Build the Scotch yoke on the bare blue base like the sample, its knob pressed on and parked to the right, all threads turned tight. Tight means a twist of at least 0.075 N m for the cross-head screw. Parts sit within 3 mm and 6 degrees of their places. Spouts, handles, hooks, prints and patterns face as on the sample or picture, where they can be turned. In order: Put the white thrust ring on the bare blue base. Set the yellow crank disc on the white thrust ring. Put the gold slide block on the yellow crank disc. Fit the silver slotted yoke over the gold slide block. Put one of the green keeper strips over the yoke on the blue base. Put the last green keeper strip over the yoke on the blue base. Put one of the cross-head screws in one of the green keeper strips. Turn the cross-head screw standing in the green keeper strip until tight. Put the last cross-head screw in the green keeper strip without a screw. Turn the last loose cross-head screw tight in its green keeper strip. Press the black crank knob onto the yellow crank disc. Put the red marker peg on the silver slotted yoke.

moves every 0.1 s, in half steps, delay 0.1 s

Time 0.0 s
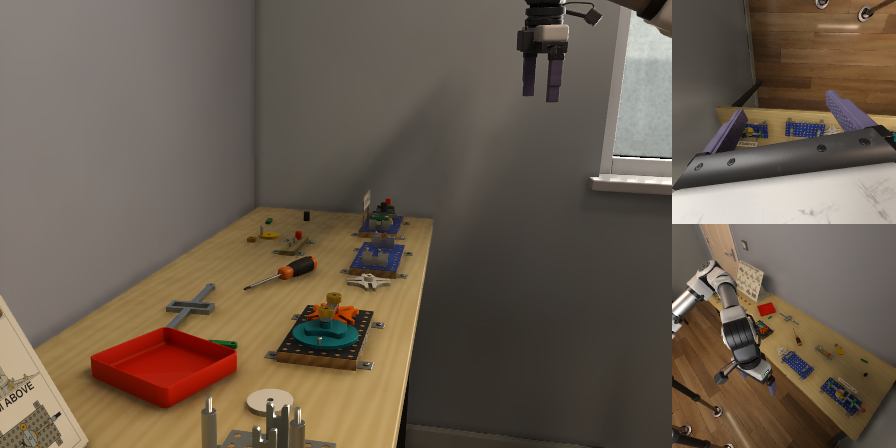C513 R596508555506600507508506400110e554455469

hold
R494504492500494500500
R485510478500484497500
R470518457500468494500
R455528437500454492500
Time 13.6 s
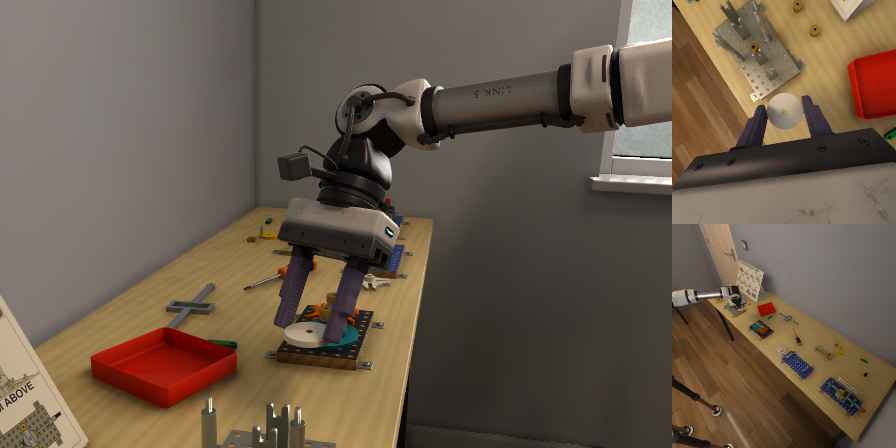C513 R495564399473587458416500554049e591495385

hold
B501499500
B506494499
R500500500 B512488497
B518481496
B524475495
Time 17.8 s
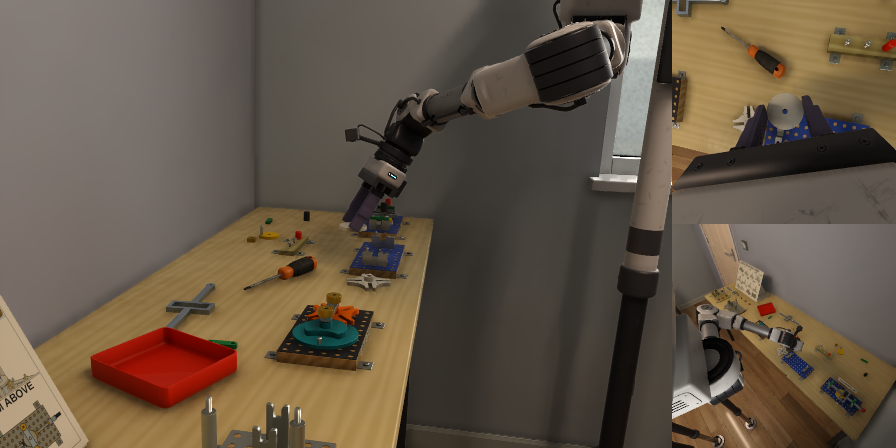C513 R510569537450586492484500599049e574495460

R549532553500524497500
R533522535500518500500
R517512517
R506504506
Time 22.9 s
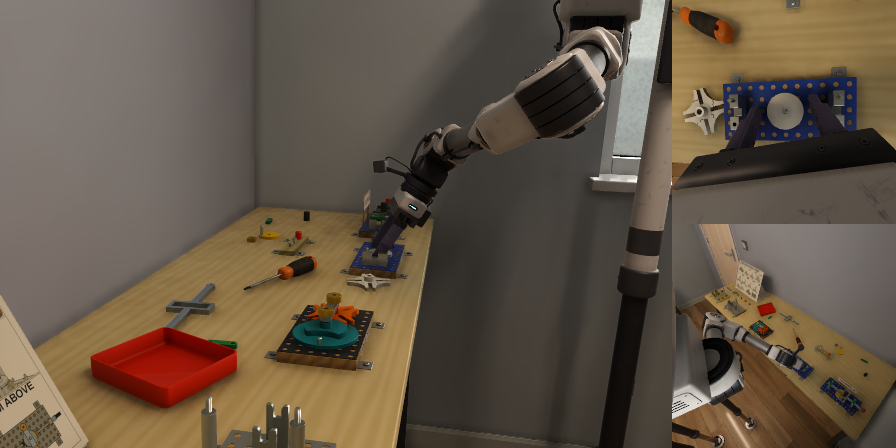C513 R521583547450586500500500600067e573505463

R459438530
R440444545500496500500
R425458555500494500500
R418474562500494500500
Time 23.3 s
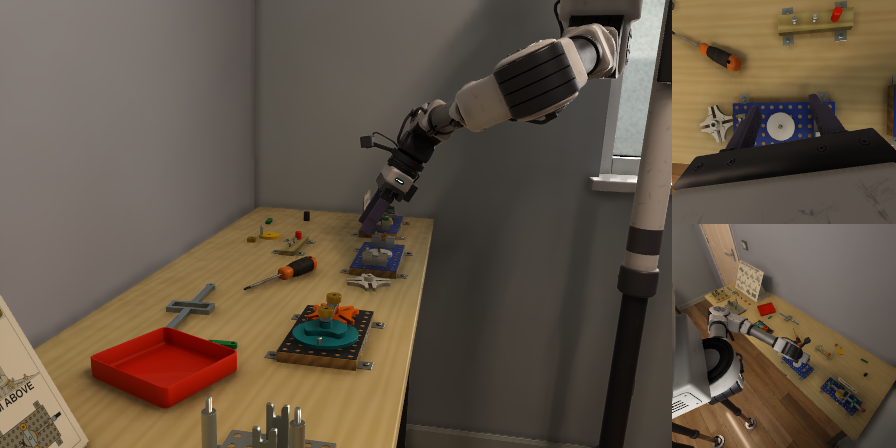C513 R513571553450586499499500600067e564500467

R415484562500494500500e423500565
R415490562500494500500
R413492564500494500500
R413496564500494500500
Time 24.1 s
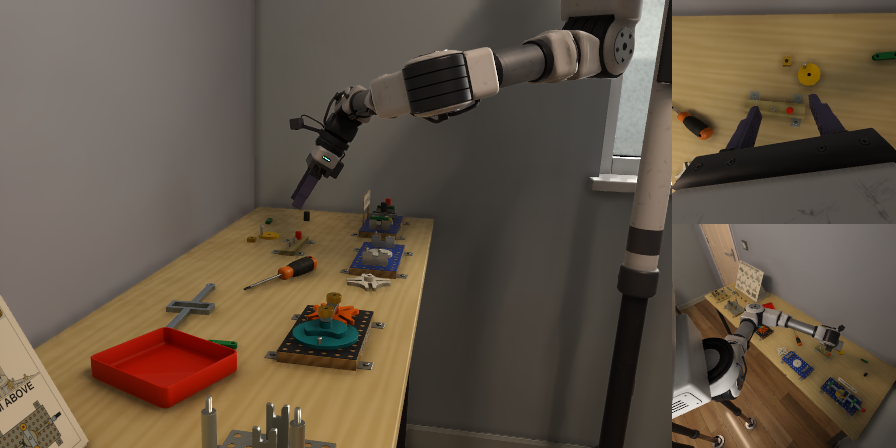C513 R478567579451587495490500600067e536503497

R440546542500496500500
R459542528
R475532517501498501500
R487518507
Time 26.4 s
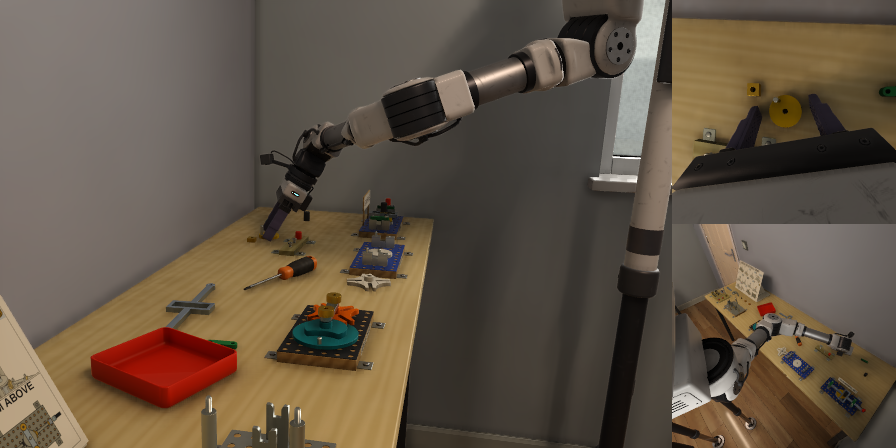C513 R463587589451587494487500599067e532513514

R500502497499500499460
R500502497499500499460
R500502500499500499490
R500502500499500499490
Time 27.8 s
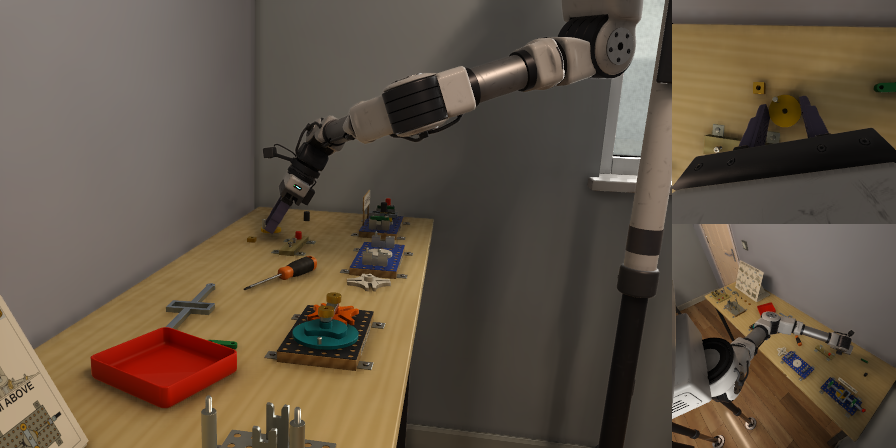C513 R466582588450587495489500599043e532511510

R571448449500520497500e535460412
R577456446500522497500e542460413
R580468444500522500500e552466411
R582480441500522500500
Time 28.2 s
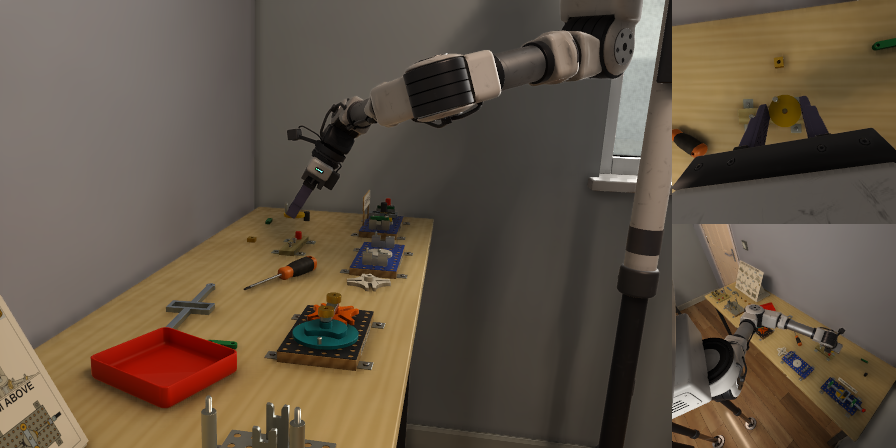C513 R480572577450587502504500600043e540503492

R584488439499524499500
R587496439499524499500
R587502439500524500500
R585514441501524499500
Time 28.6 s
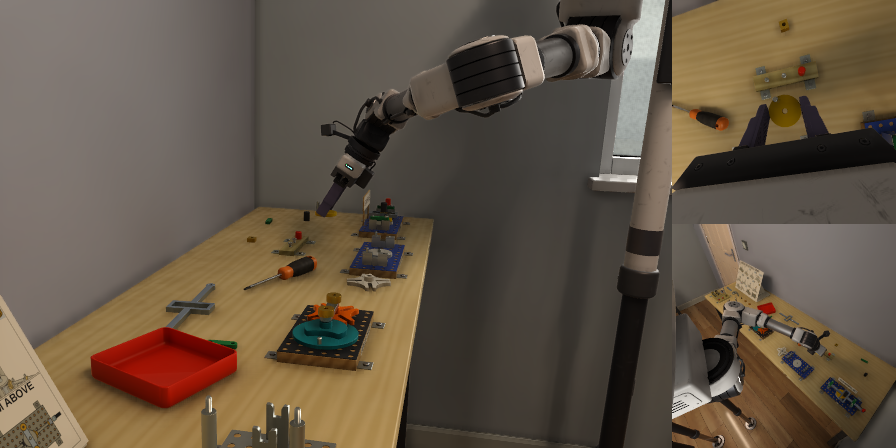C513 R497569565451586510520500598043e554498475

R581528442500524497500e588480441
R574538449499522499500e580484452
R566540455500518500500e574488461
R549532467501514499500
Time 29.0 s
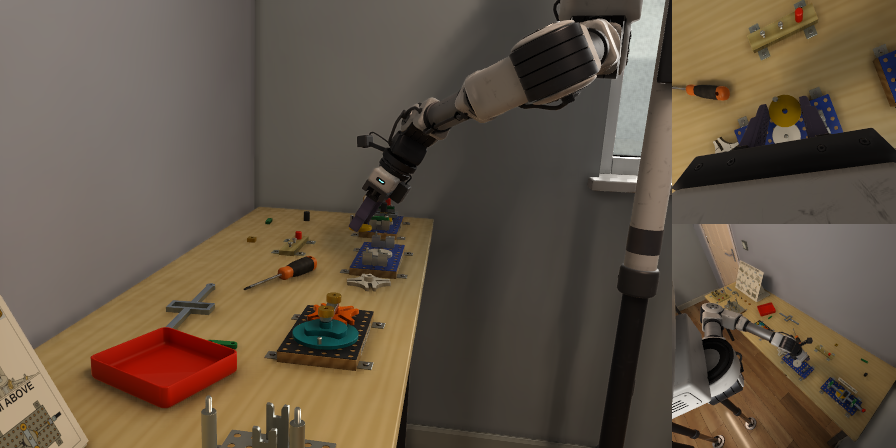C513 R514573553453587518536500593043e572494461

R531520477500510500500
R515510487
hold
R500502500
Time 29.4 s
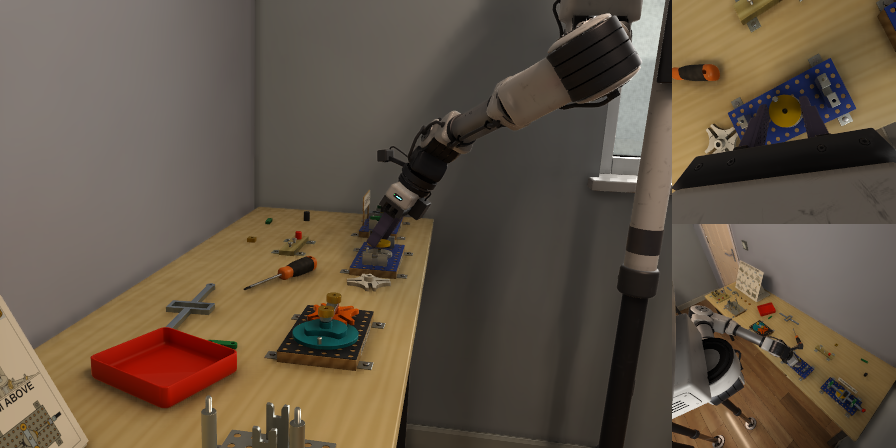C513 R521578547454586522543500590043e581493457

hold
hold
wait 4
R500504500
R501510501
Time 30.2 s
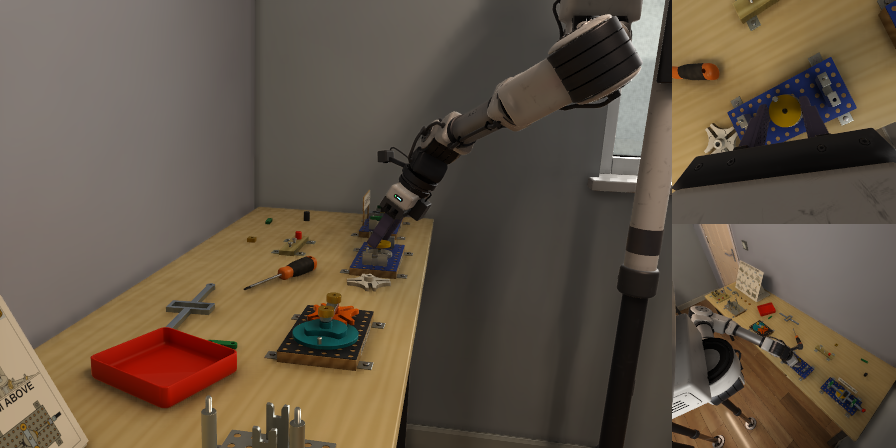C513 R521578547454586522543500590043e581493457

R501512501
R500512500
hold
hold
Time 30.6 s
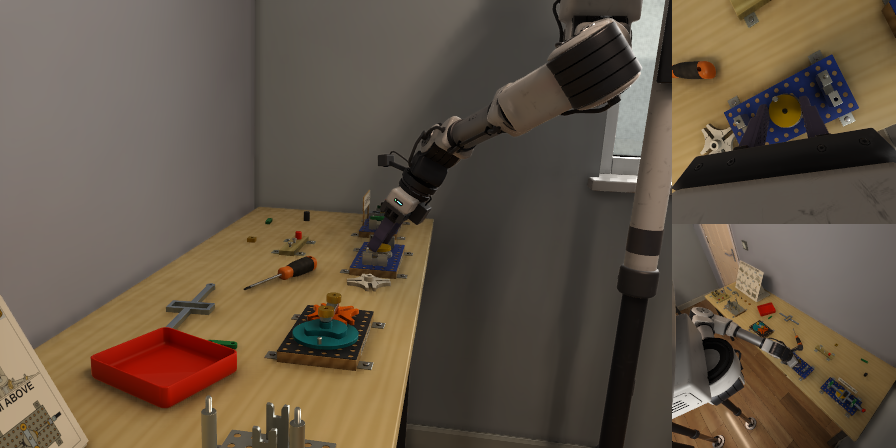C513 R522581548454586522543500590043e581496457

hold
R500504500
R500506500
hold
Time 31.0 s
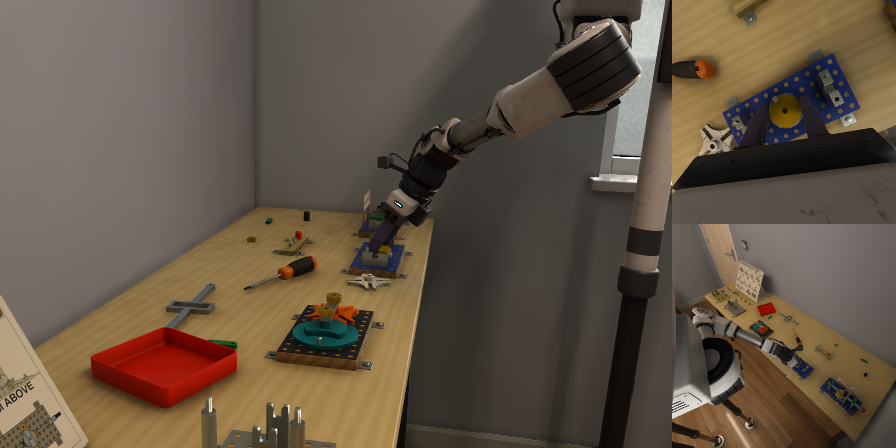C513 R522582548455586522543500590043e581496458

hold
R500500500500500500518
hold
hold
hold
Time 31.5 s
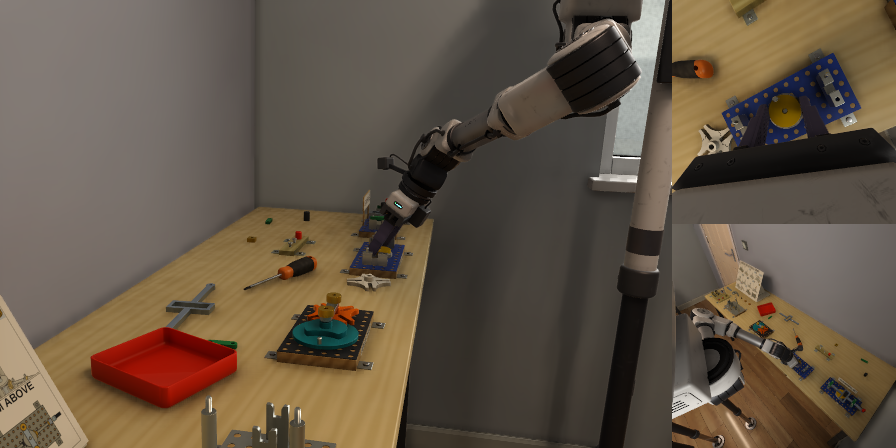C513 R522582548454586522543500590050e581496458

hold
hold
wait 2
R497486500
R490470504500498500500
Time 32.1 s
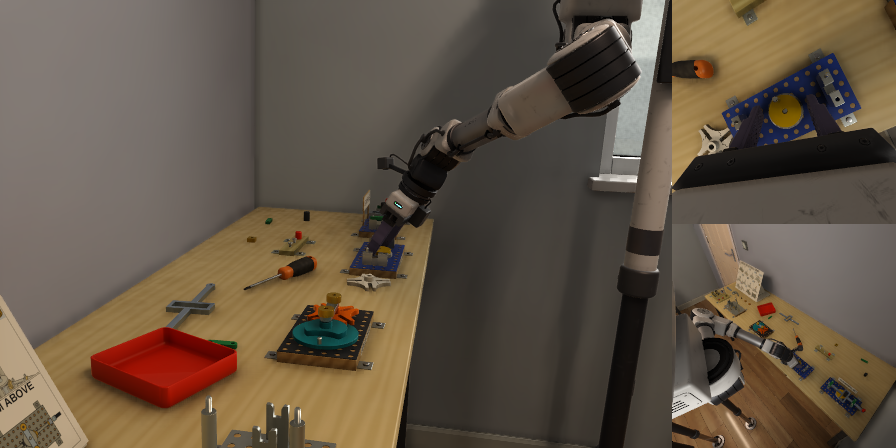C513 R522582548455586522543500590061e581496458

R469456515500494500500
R445452528500492500500e442474522
R423462537500488500500
R412476542500486500500
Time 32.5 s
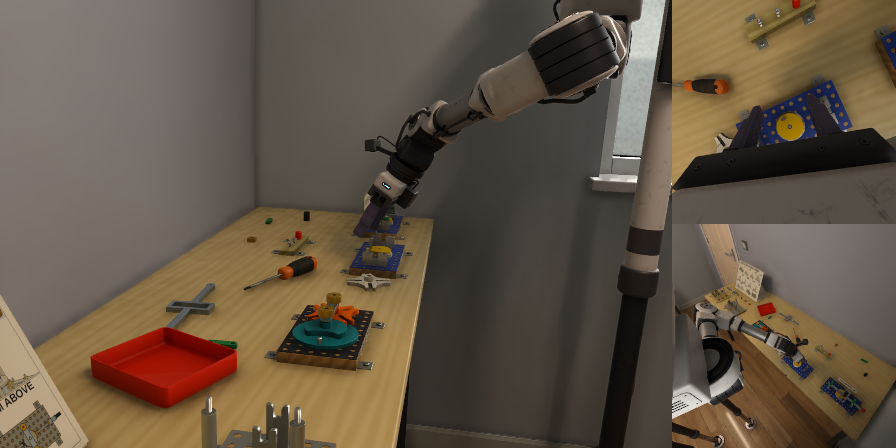C513 R513573551454586520539500592061e575492460

R407490544500486500500
R405496544500486500500e420512556
R405500544500484500500
R406500545500484500500
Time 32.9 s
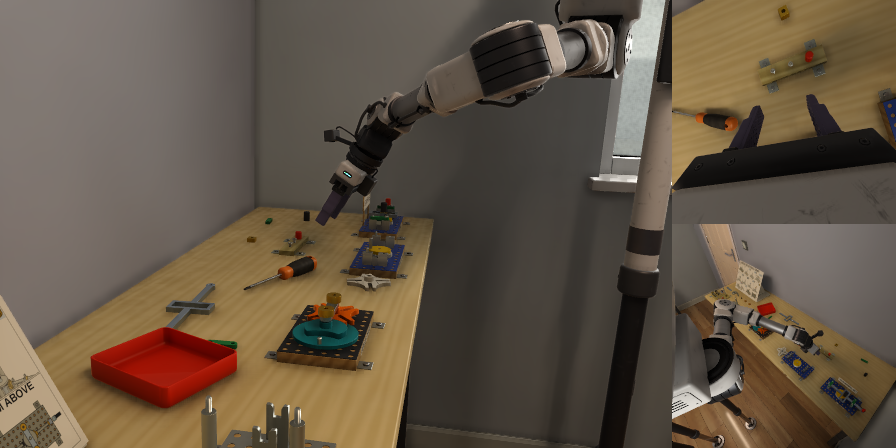C513 R494571561452587515529500596061e558494470

R406502545501486501500
R405504544500486503500
R406512543499484501500
R409518543500486500500e446514579
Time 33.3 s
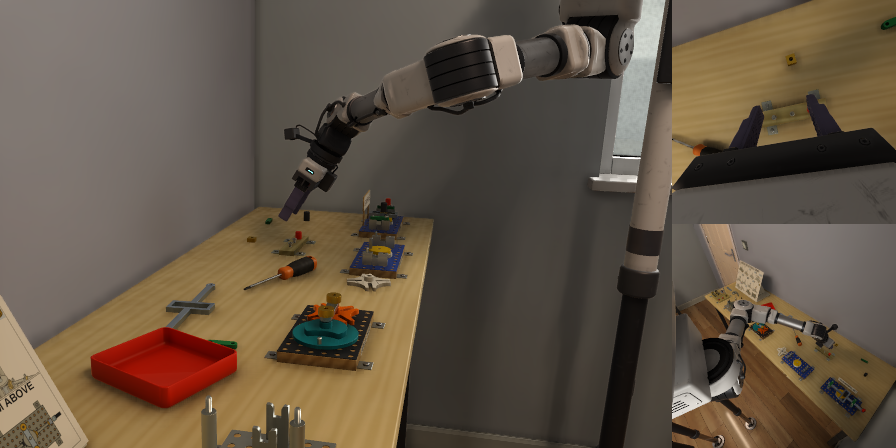C513 R474572570451587509518500598061e544498484

R420528540501488501500
R430534532500490503500
R451536522499492501500
R468528513500494500500
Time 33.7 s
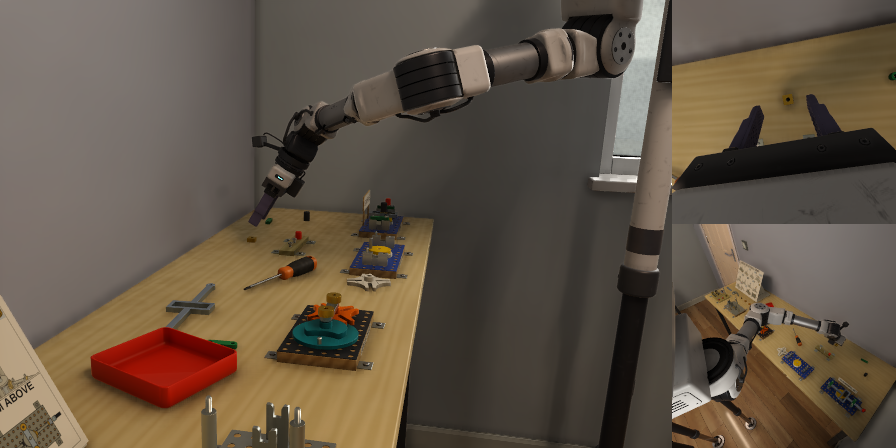C513 R458578578451587505510500600061e535502500

R485514504
hold
hold
hold
hold
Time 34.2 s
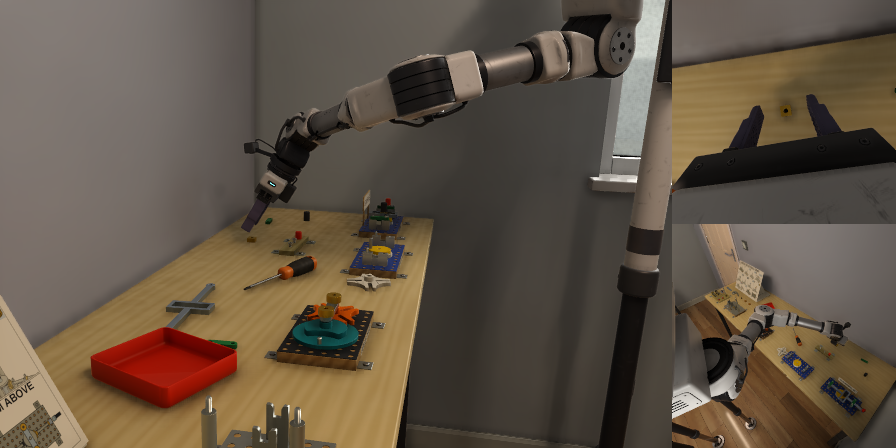C513 R455580579451587504508500600061e533504505

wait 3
R500512500500498500473
R500522497499496501500
R500526497500496500500
R499524499500496500500
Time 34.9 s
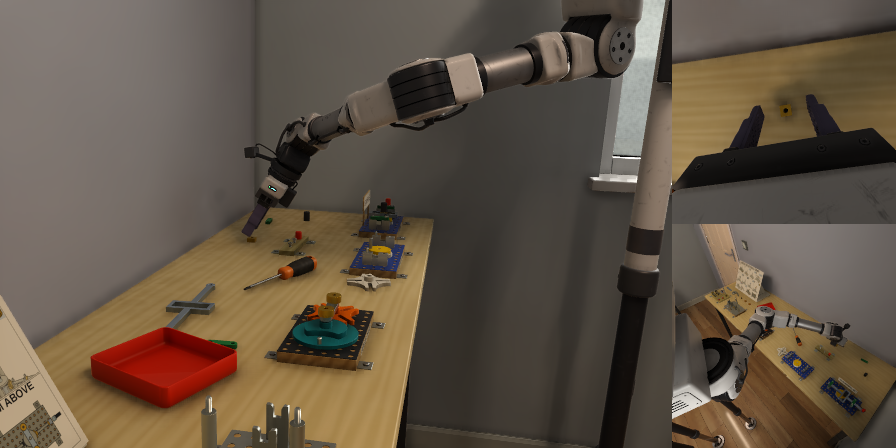C513 R455583579450587503506500600053e533506505

R500520500
R501518501
R500510500
hold
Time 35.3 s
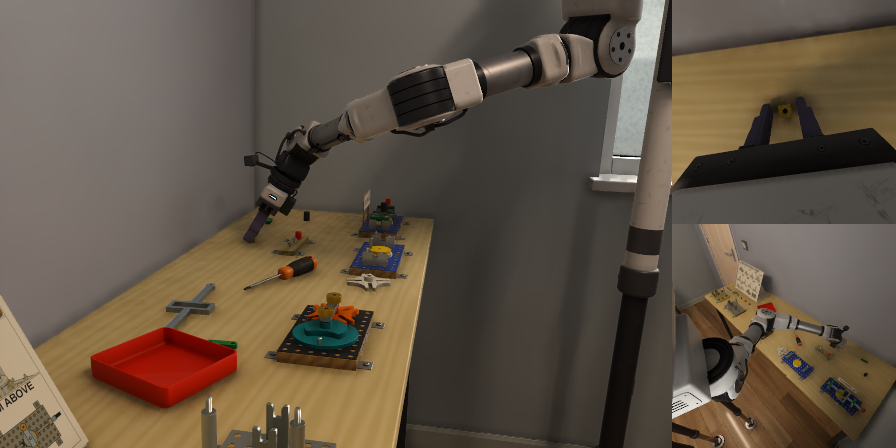C513 R455587579450587502505500600034e533508506

hold
R500502500500500500466
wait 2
R499502499
hold
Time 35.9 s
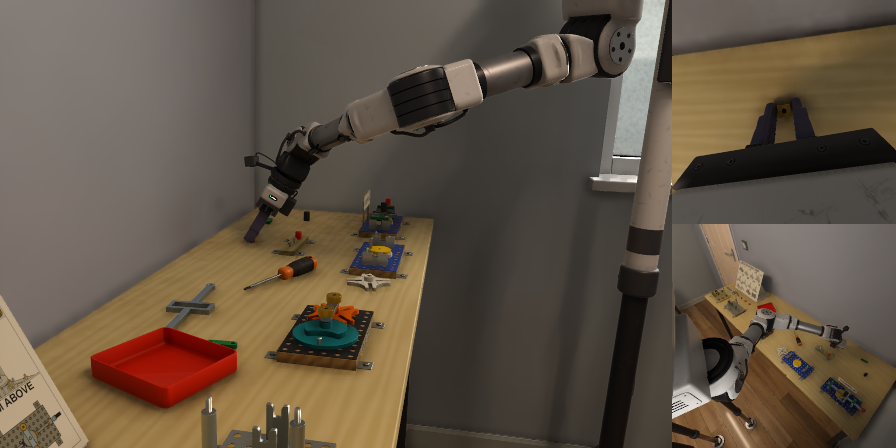C513 R455587579450587503505500600017e533508506

hold
hold
hold
R503486497
R510472493
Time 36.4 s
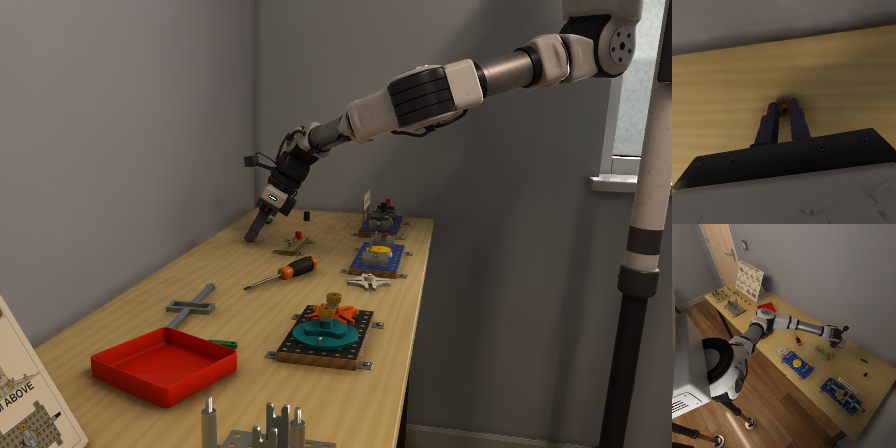C513 R455587579450587502505500600016e533508506

R536460482500502500500
R565458468500504500500
R584460459500506500500
R591464455500506500500e545470419
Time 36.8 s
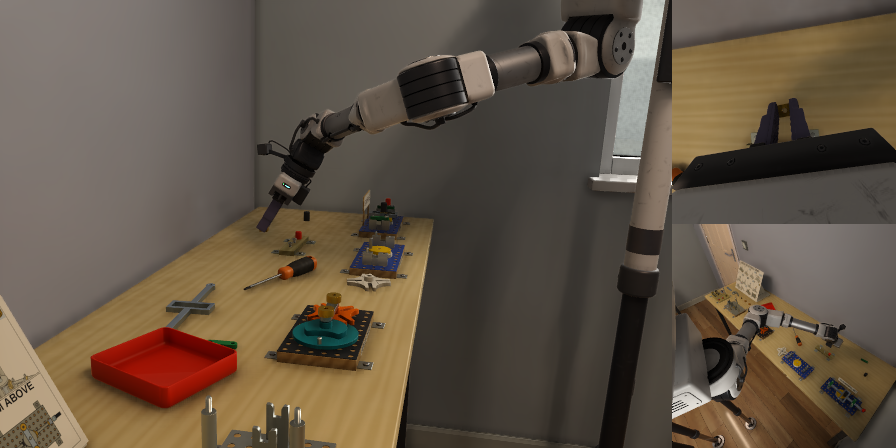C513 R465579574450586503506500600016e536505498

R597472452500506500500e550472423
R597476452499506499500
R598480450500506497500
R598484450500506497500
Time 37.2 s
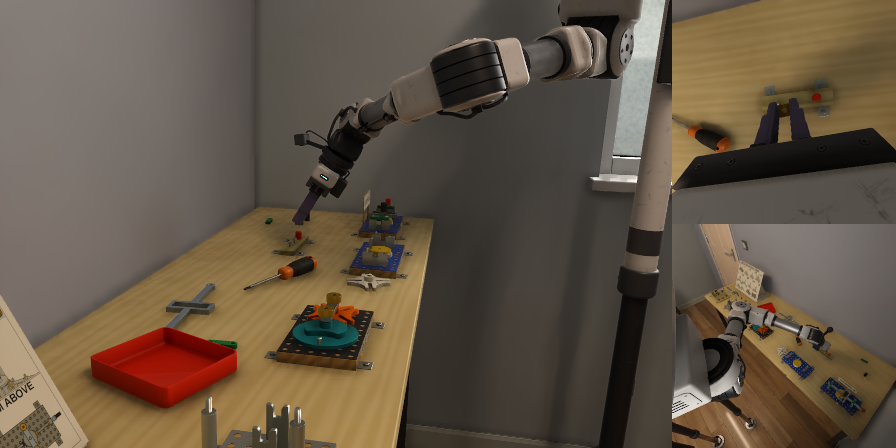C513 R484573564450586505511500599016e547499482

R600490452500506500500
R600496452500506500500e574484441
R595502453500506500500e574482446
R586506458500506500500
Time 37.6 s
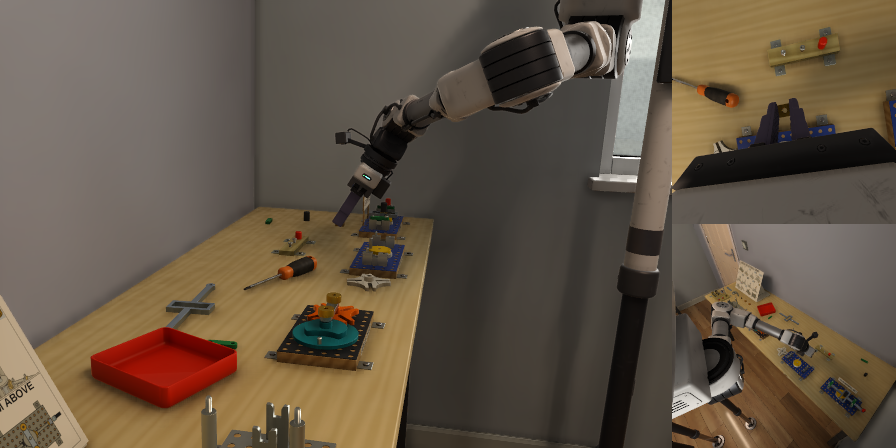C513 R505571554450586508515500599016e561496468

R565508468
R542506480500502497500
R521504490500502497500
hold
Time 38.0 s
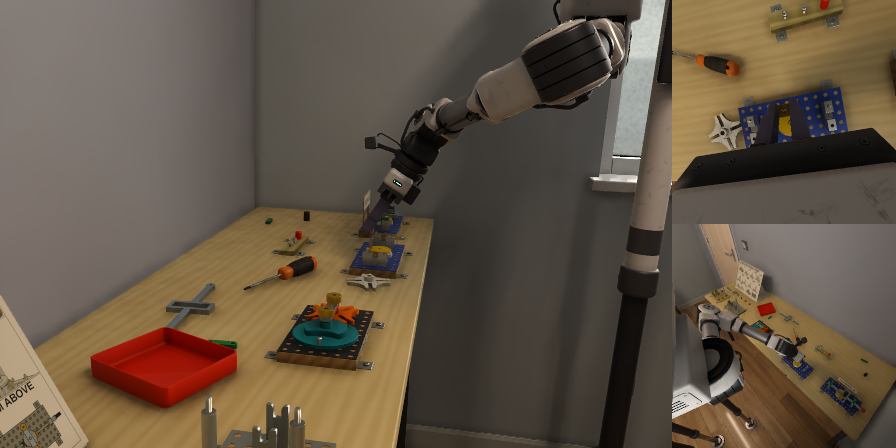C513 R517572548451587509518500598016e573494461

hold
R500500500
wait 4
R500506500
R500512500
R500516500
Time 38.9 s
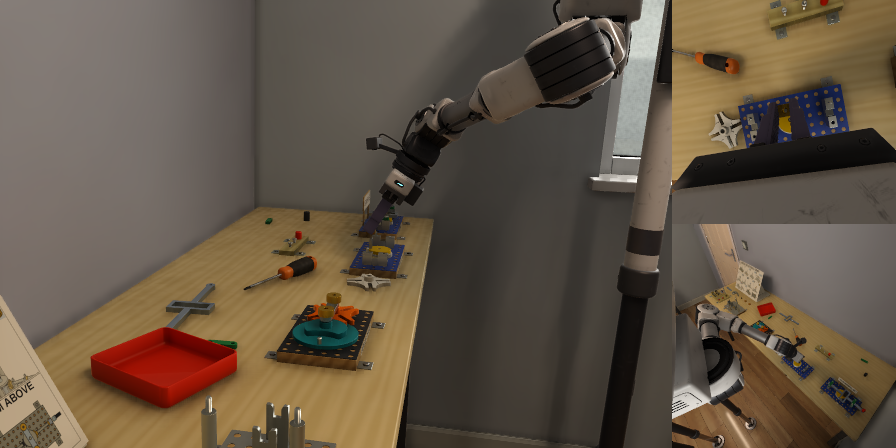C513 R517573547451587509518500598016e574494460

R500514500
hold
hold
hold
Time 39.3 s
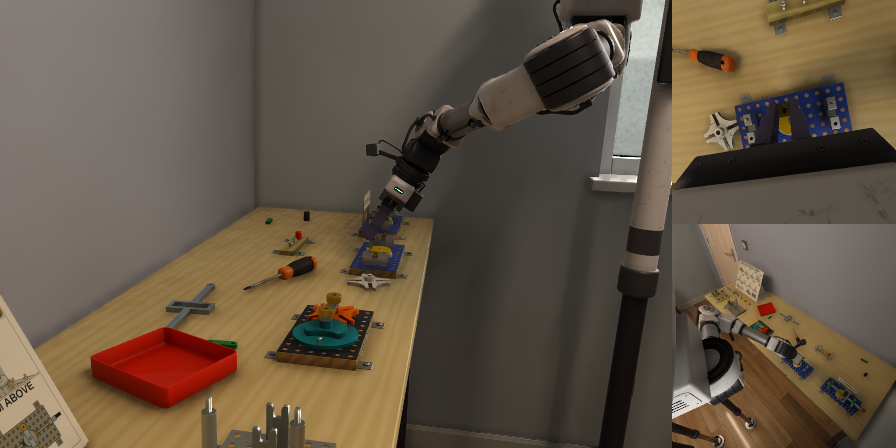C513 R517576547451587509518500598016e574496460

R500508497
R501516499
R500522500
R500518500
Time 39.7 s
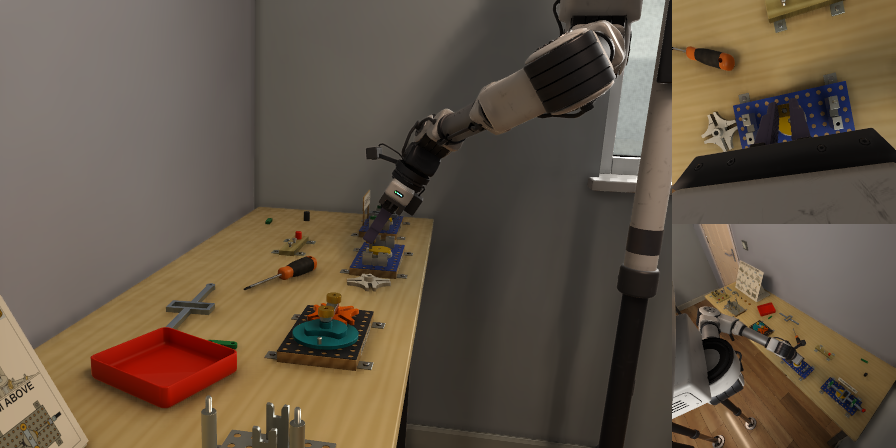C513 R517578547451587509518500598016e575497460

R500512500
R500504500
hold
hold
R503500506
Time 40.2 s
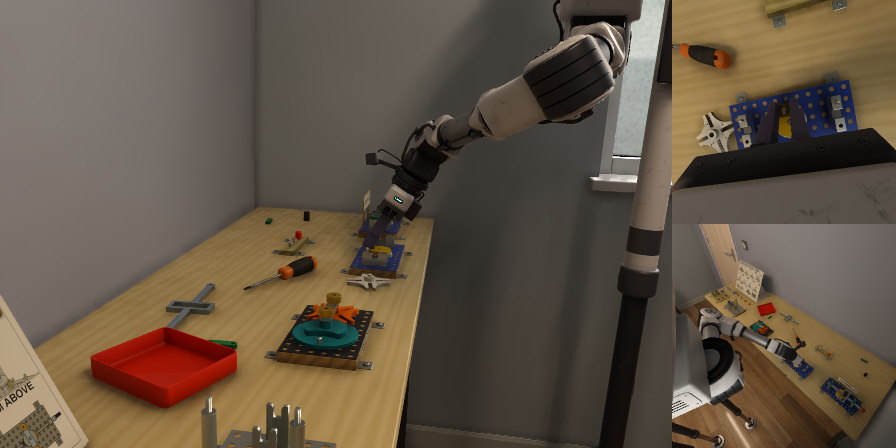C513 R517580547451587509518500598016e575499461

R506500514
R509500517
R512500514
R514500511
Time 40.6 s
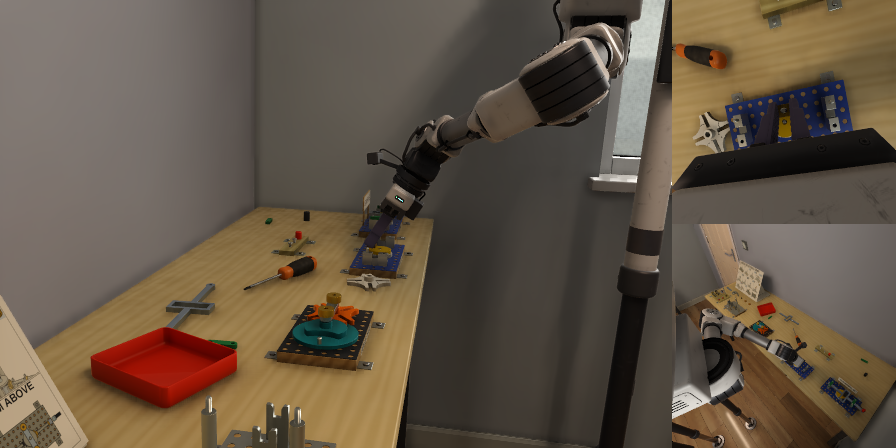C513 R518580549451587509518500598016e574501462

R516500510
R516500504
R516498501e501498501
Re501496499
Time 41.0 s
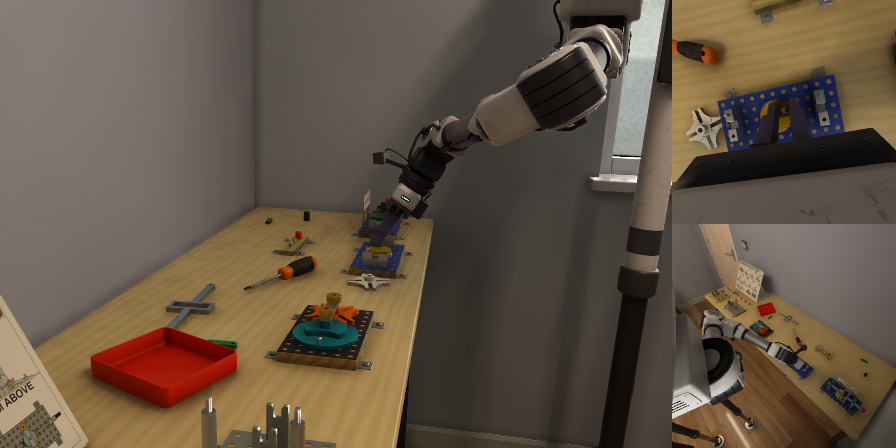C513 R521580551451587509518500598016e573503462

R503500500
hold
R500500500
R500500500500500500518
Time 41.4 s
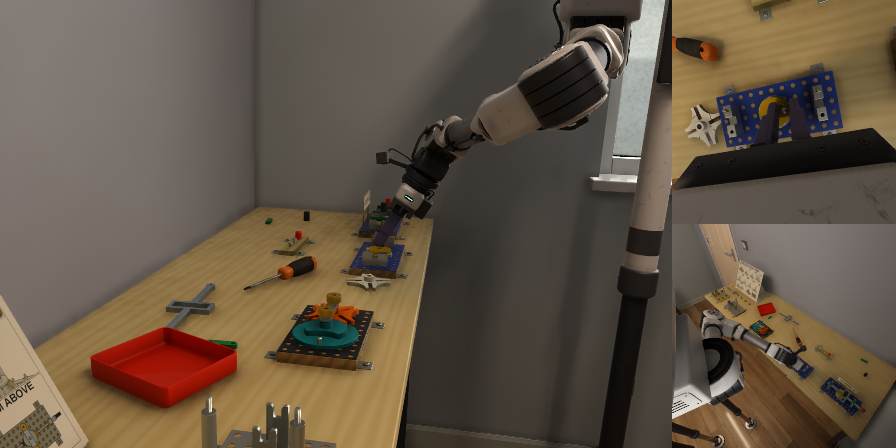C513 R523580551451587509518500598016e574502462

hold
hold
hold
hold
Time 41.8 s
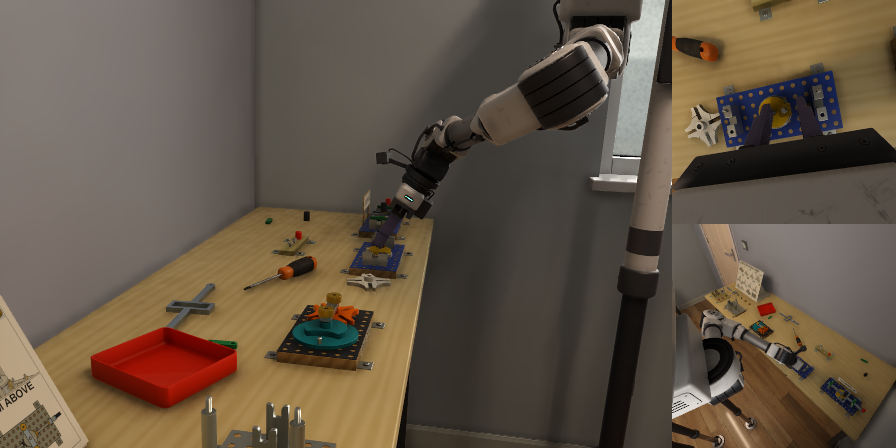C513 R523580551451587509518500598034e574502462

hold
R496484496500500500514
R489468489
R467462468
R443464447500498503500e518440484
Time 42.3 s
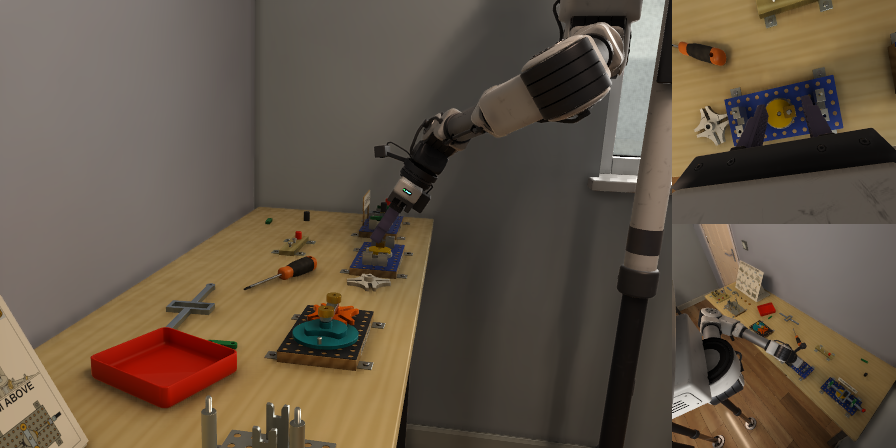C513 R521576550451587509518500598048e574499461

R424474429
R418484424
R415494424501498501500
R415500424e503470497
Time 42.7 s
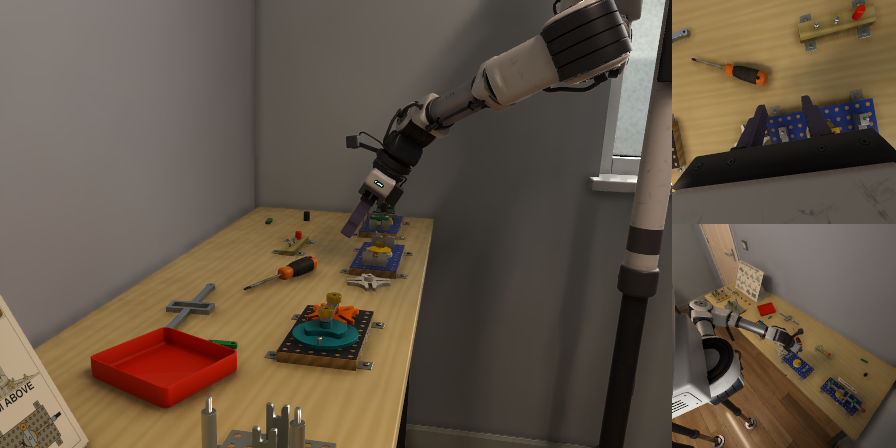C513 R505571535450586509517500599048e578488458

R415502421500498503500e494470503
R415502421
R417504422499498501500
R417502422
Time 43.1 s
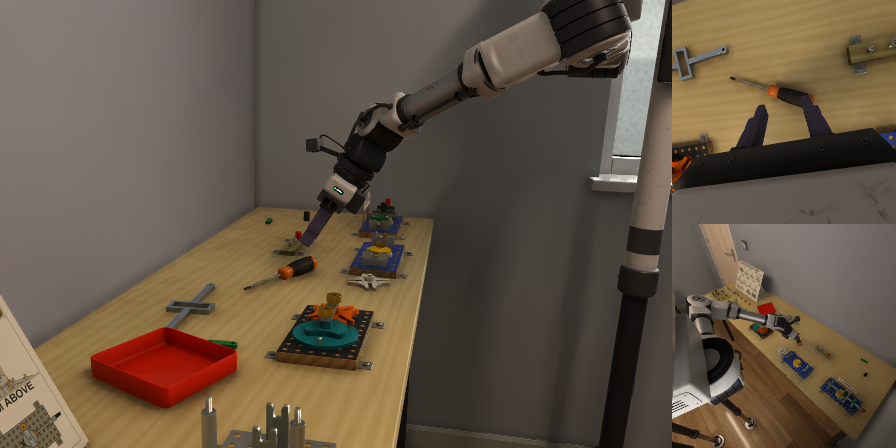C513 R487571519449586508516500599048e577482458

R417504422500498503500
R417506422e466492518
R417508422501498501500e461498520
R417506422
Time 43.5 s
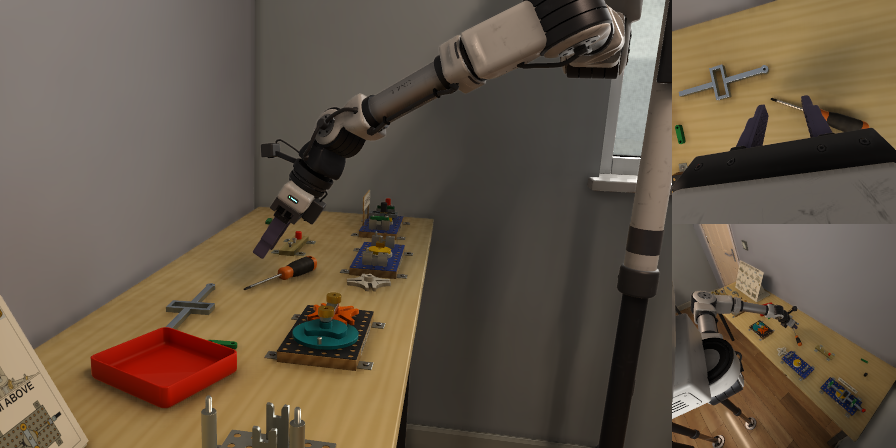C513 R469573503448585508515500599048e572480461

R417510422500496503500
R418518426
R422526431
R431532436499498501500
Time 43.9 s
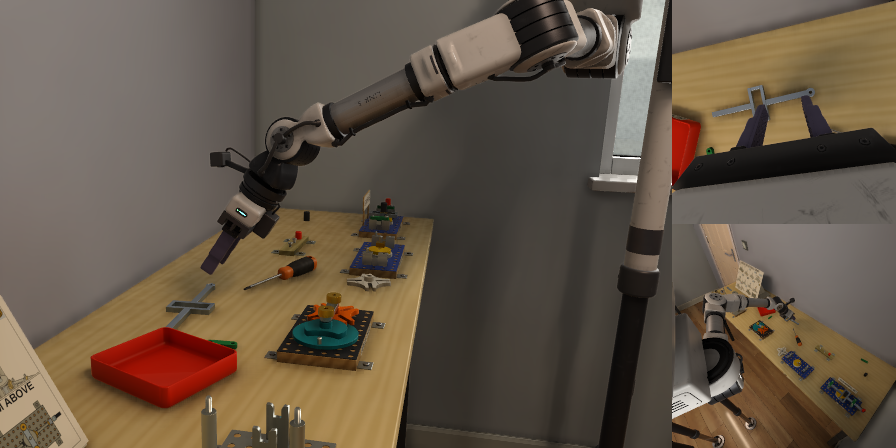C513 R451575487447584507513500599048e564485466

R450530451
R467524468
R484512485
R496506496
